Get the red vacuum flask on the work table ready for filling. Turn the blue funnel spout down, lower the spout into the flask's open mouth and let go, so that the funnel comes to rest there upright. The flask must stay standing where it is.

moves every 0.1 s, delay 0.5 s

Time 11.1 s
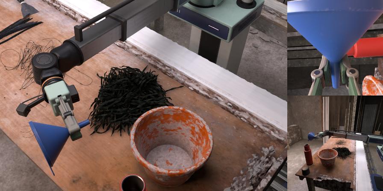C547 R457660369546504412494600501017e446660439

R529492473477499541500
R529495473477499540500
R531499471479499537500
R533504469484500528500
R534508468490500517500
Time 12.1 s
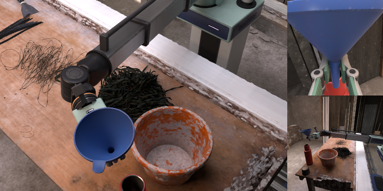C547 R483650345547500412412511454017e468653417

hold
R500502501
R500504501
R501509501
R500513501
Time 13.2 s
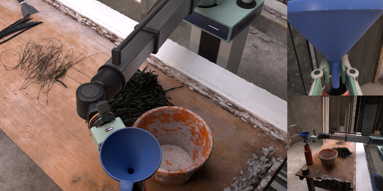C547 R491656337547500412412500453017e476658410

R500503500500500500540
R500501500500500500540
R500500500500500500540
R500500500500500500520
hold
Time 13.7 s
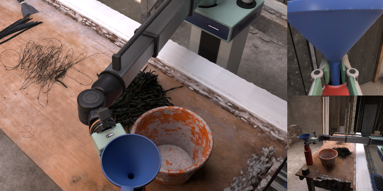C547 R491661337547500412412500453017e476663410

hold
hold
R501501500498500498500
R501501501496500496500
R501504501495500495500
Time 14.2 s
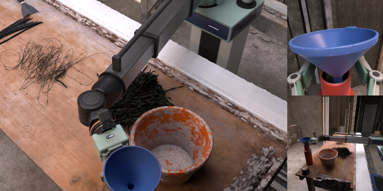C547 R491662337547500412412500453070e476664410

R501506501495500496500
R501507500
R501506500498500499526
R500504500
hold
hold
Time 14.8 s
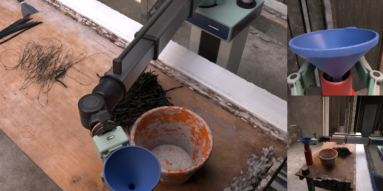C547 R491663338547494412412502453070e476667410

hold
hold
R500500501
R498500505
R494500511
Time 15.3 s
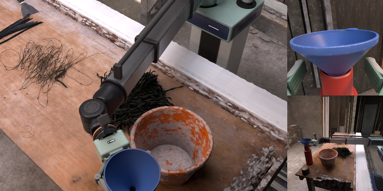C547 R492665338546491412412502453096e476671410

R488499522
R483497532
R478495542
R474493548
R475492547
R478491542
R484492530
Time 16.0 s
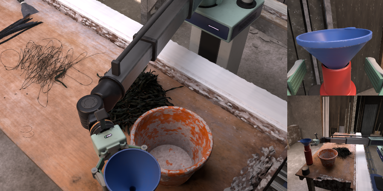C547 R489665343546491412412502453096e474671414

R489495520
R495498510
hold
hold
hold
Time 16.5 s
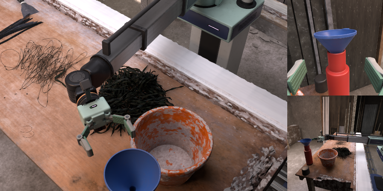C547 R478662363546491412412502453096e466669433

hold
hold
hold
hold
hold
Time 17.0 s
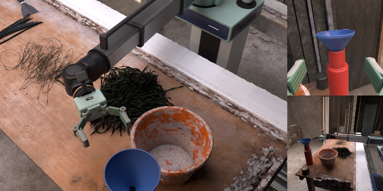C547 R477661366546491412412502453096e464667438

hold
hold
hold
hold
hold
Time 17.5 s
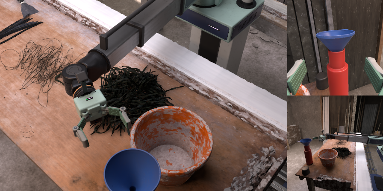C547 R477661366546491412412502453096e464667438

done
